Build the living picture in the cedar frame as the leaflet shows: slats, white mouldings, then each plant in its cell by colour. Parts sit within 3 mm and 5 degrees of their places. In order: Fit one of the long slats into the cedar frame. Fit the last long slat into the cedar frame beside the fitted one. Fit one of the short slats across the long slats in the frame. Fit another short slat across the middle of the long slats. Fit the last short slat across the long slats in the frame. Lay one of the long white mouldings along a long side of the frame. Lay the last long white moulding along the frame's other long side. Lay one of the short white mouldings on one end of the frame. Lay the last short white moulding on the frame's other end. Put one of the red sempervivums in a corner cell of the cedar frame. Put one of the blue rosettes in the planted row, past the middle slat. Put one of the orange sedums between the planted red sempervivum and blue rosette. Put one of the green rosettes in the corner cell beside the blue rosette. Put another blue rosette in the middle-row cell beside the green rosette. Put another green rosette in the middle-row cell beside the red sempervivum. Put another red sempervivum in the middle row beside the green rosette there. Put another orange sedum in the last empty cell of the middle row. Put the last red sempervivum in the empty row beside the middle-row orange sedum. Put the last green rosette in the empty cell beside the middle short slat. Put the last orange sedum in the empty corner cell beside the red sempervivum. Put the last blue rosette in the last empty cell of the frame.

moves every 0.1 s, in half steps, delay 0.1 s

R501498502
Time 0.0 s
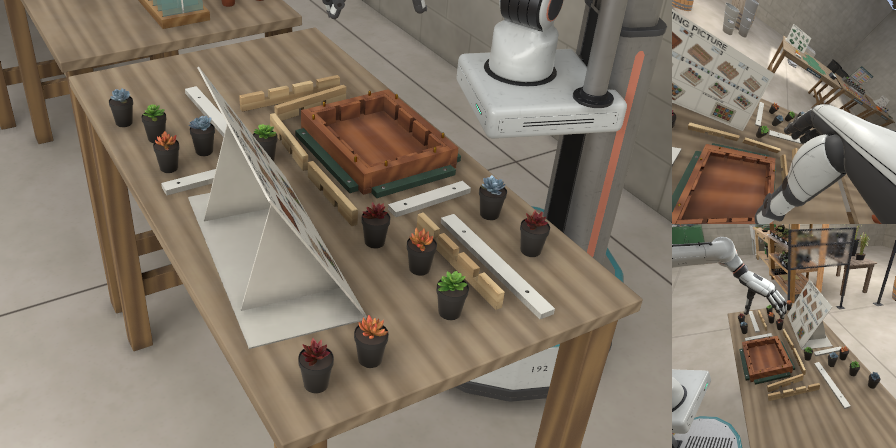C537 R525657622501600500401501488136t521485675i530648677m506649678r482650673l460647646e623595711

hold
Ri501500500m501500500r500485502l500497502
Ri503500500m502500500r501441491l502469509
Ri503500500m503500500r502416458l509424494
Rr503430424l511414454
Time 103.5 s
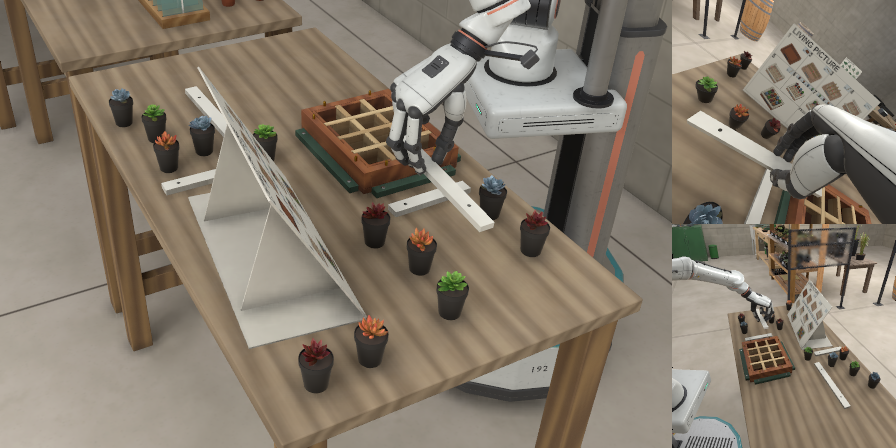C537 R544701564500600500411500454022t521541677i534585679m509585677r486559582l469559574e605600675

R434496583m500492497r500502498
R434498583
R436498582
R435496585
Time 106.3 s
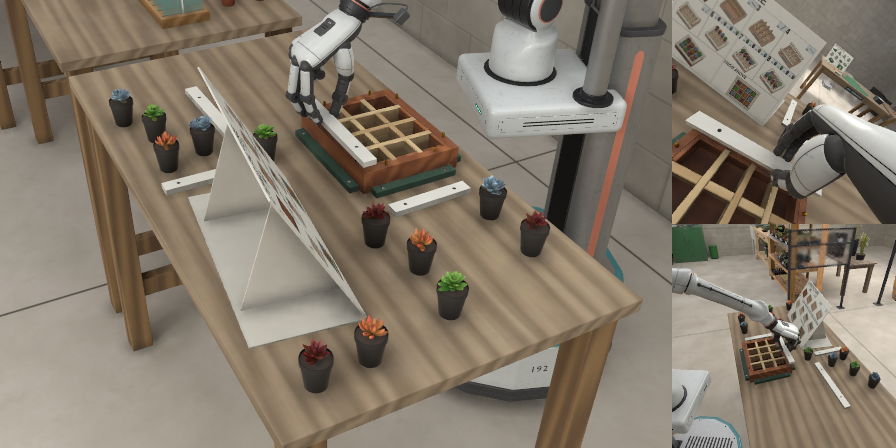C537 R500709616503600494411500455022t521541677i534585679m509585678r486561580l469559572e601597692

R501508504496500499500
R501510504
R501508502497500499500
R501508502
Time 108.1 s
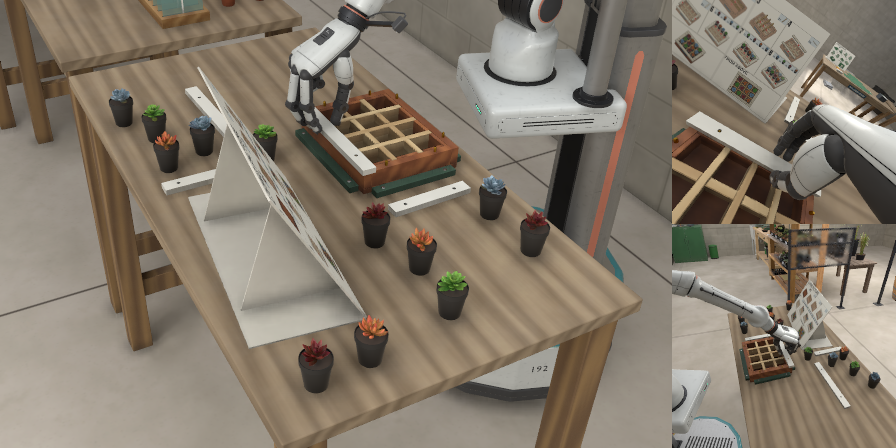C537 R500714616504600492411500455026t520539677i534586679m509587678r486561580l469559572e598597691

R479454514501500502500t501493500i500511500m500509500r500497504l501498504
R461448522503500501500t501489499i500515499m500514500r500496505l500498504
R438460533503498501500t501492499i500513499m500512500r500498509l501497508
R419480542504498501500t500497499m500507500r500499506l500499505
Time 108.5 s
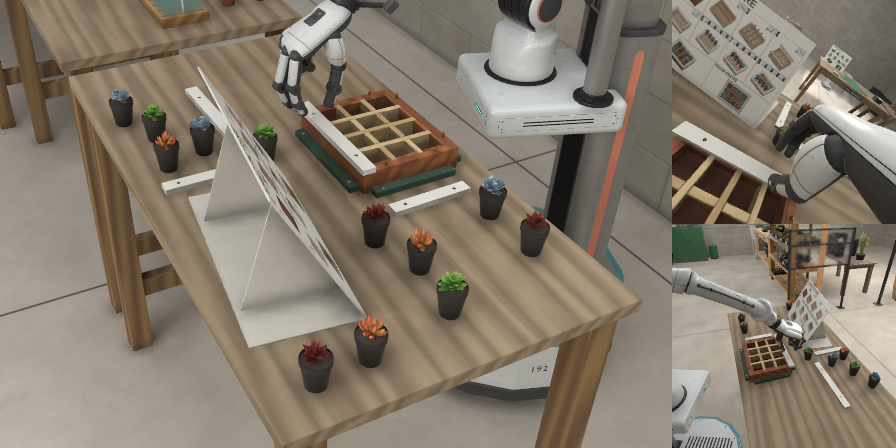C537 R494705619503600493411500455047t521531677i534599678m509599678r486558584l469557576e600597693

R413498546504498501500
R411506547503498503500t500501500r500500503l500500502
R413516548503498503500r500500503l501500502
R413522548503498503500r500500503l501500502
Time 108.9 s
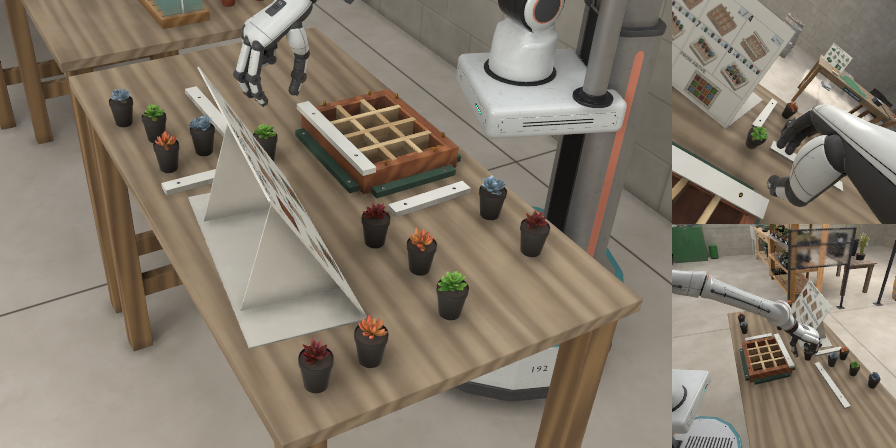C537 R475705629503600496412501453052t521530676i534603678m509603678r486557590l469556581e589600691

R414526546503500503500r500500503l501500502
R416526543504500505500l500500502
R416530543504498505500l500499502
R422534543
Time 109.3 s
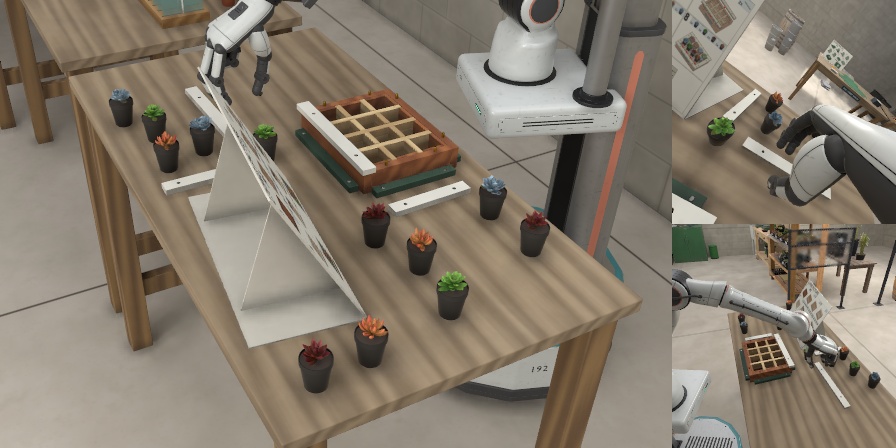C537 R455711638502600499413501452052t521530676i534603678m509603678r486557593l470556584e574607689

R442542534501500504500
R464544519
R482534509
R493520505501500504500
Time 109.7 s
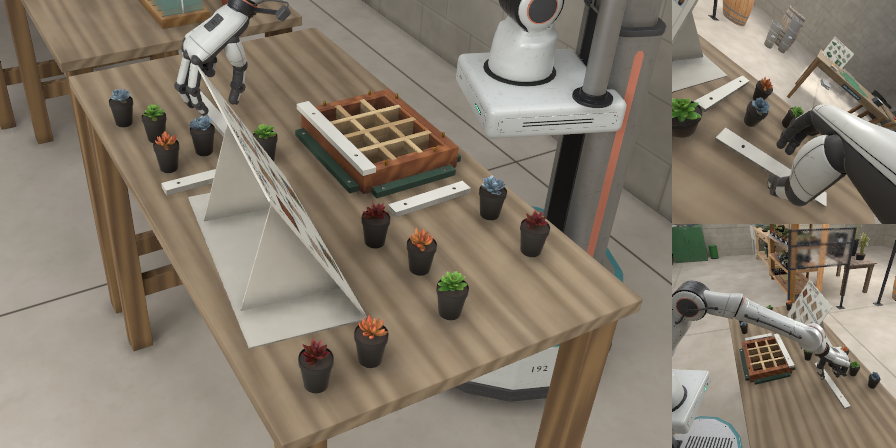C537 R443720644502600499413501451052t521530676i534603678m509603678r486557594l469555584e562615689

hold
R503500501
hold
hold
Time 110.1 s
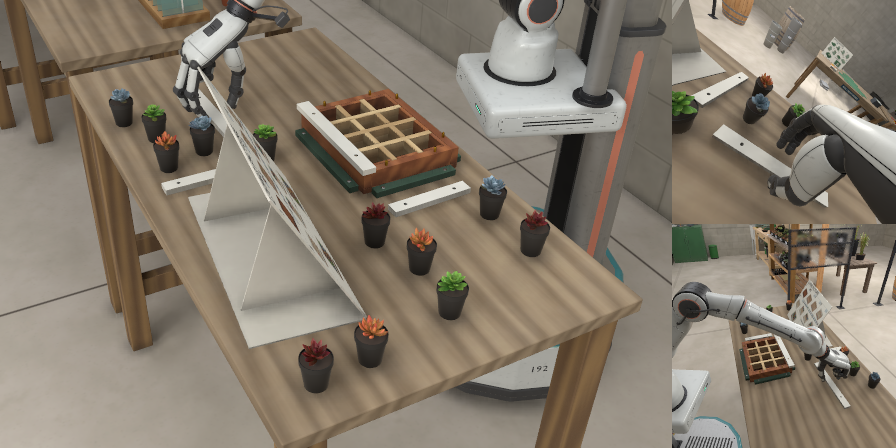C537 R443722644501600500413501451052t521530676i534603678m509603678r486557594l469555584e561616689

hold
hold
R502496499
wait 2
R503498501
hold
R503500501t500502500i500498500m500497500
R503514501t500504500i500496500m500495500
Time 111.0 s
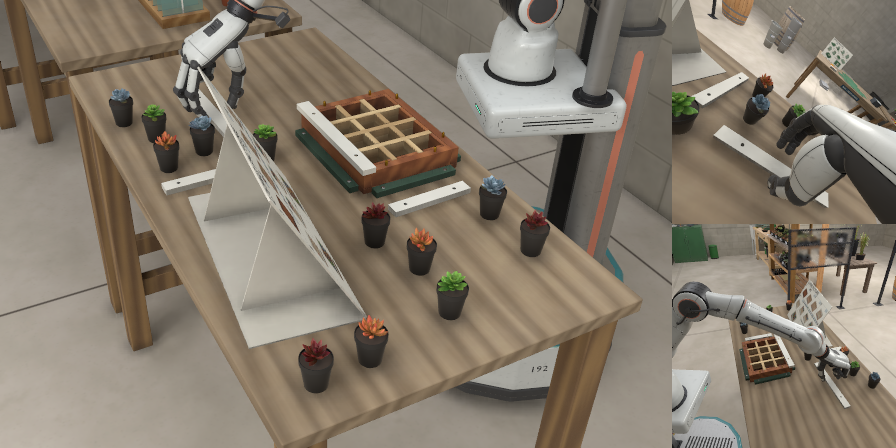C537 R443722644501600500413501451052t521530676i534603678m509603678r486557594l469555584e561615689

R503530501i500496500
R501528502499500503500t500503500i500496500m500495500
R501516502t500503500i500496500m500495500
Ri500496500m500495500
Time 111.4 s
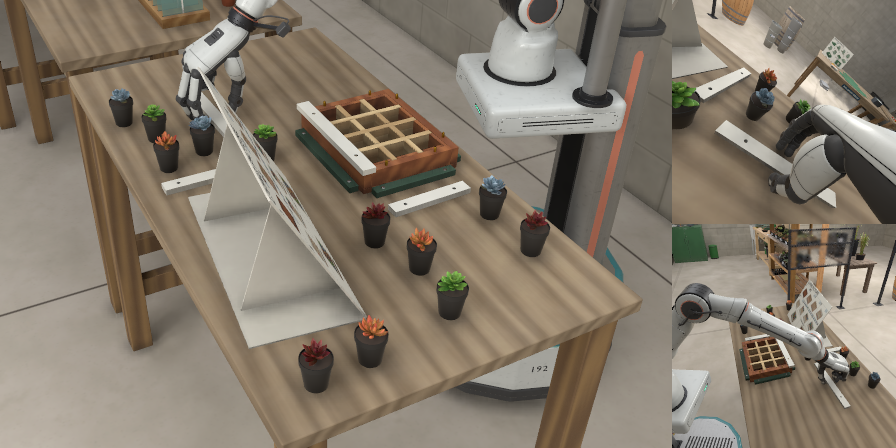C537 R443727643500600500413500451042t521534676i534598678m509597678r486557594l469555584e559617689

Rt500503500i500496500m500495500
Rt500504500i500496500m500495500
Ri500496500m500495500
R503504501500500500500t500505500i500496500m500495500
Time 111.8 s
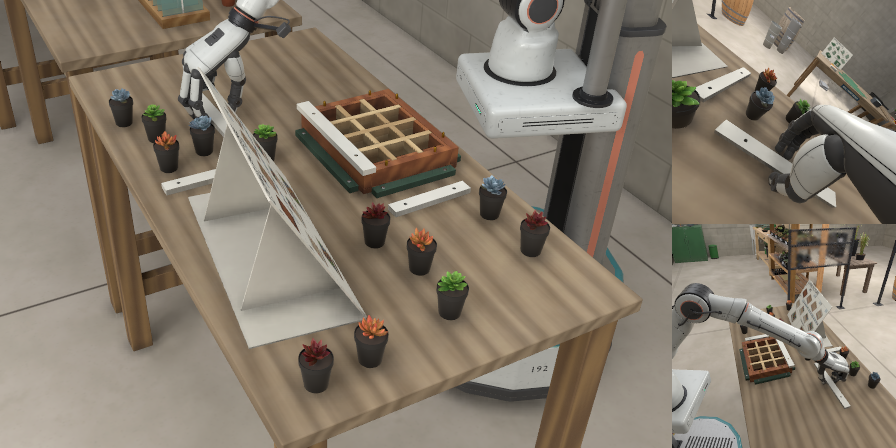C537 R443727644500600500413500451034t522536676i534593678m509590678r486557594l469555584e559617689

Rt500505500i500496500m500495500
Rt500505500i500496500m500495500
Rt500506500i500496500m500495500
Rt500502500i500495500m499500500
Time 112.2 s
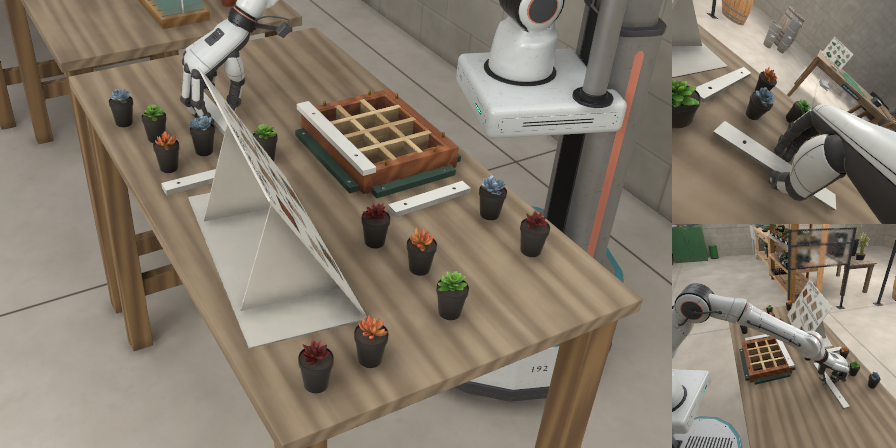C537 R443727644500600500413500451028t522538677i534588678m509585678r486557594l469555584e559617689

R503504501i500495500m500501499
R503502501i500495500
R503488501t500506499i500499500m500498500
R506470500t501513497i499497498m500494498r500500497l501501498
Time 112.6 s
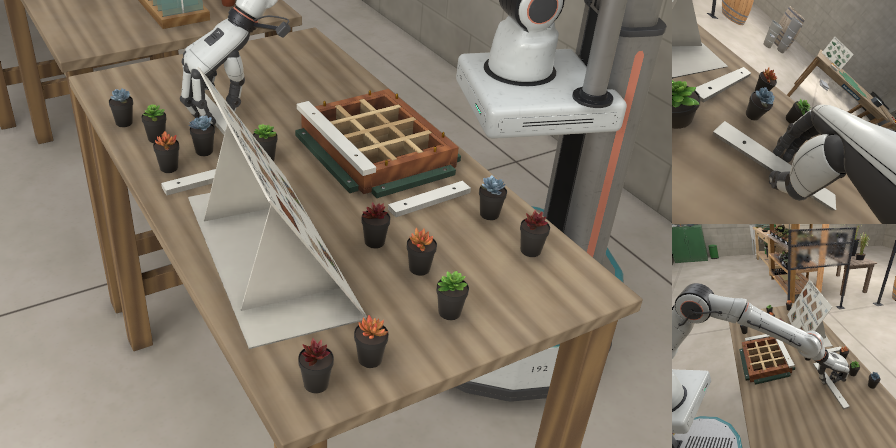C537 R443727644500600500413500451026t521538677i534584679m509585678r486557594l469555584e559617689

R512440498t501519495i498494497m499492497r500500496l501501496
R522418496t502520495i498491497m499490496r500500496
R535406492r500500496l501501496
R550406486r500500496l501501497
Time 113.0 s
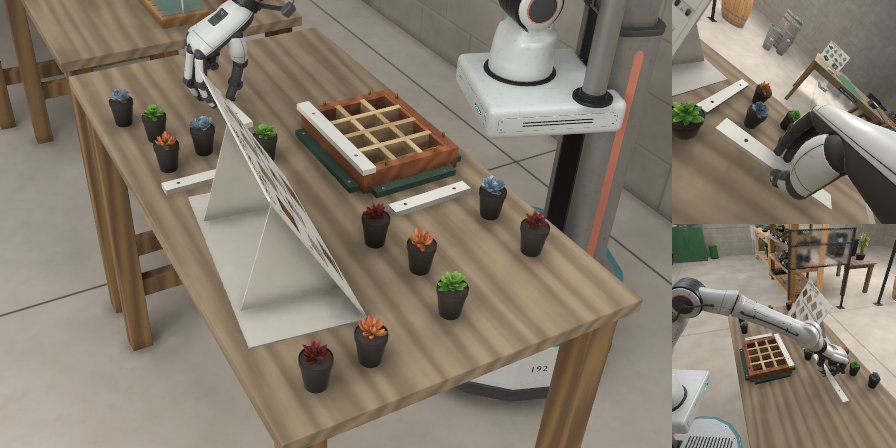C537 R446714643499600500413499451022t521541677i533585678m509584678r486557590l470556581e565612690

R568416482t501517496r500500496l501501497
R585434476t501514496m500489495r499501496l500501497
R598464471
R606486468t501513496r500501496l500501497
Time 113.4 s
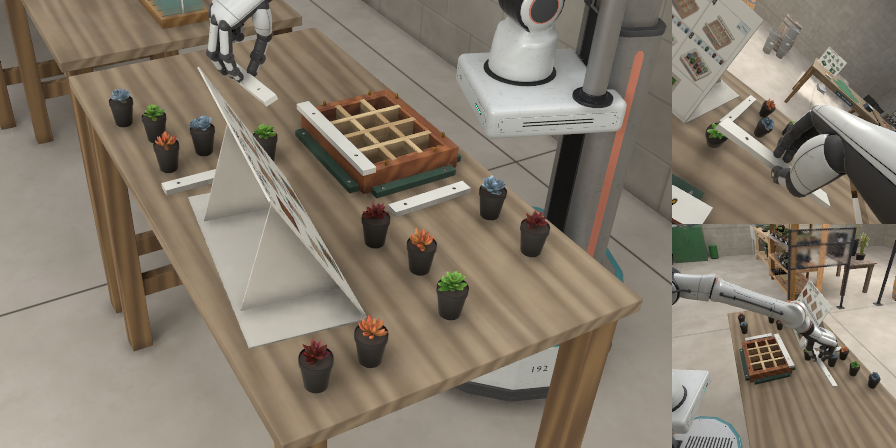C537 R462698638499600499413498451015t522547676i533581677m509584679r486558585l470558576e580603691

R609502467501502497500
R607504468m499487494r500501497l500501497
R607504468
R610504469r499502498
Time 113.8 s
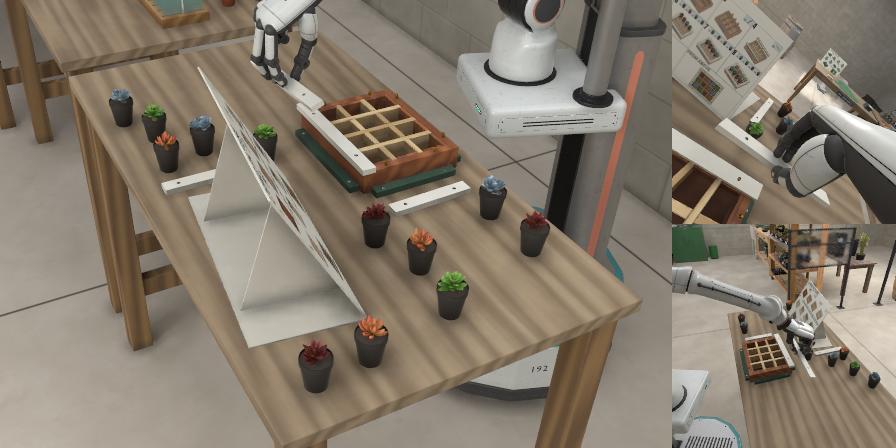C537 R484698632498600500412499452014t522547675i533581677m509584679r486559581l469559573e597597694

R612504468
R611504466
R607504468499500496500
R606504468
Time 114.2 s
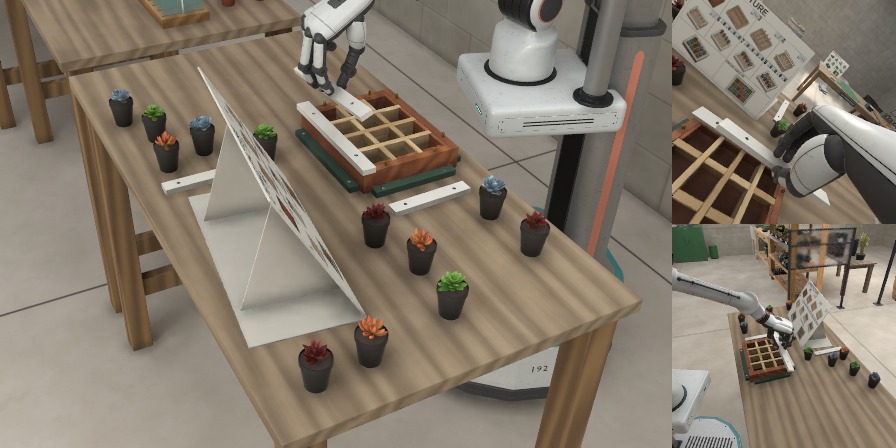C537 R508699625498600500412498452014t522547675i533581677m509584679r486560580l469559573e612595700

R606506468
R606506468
R607506468
R607504468
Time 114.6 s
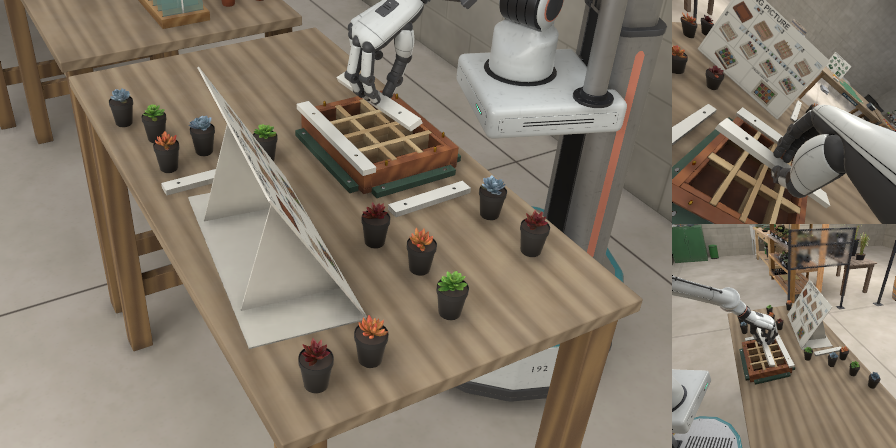C537 R531700619498600500412498453014t522547675i533581677m509584679r486560580l469559573e621595708

R609506467
R607506468501500496500
R609508467
R609508467
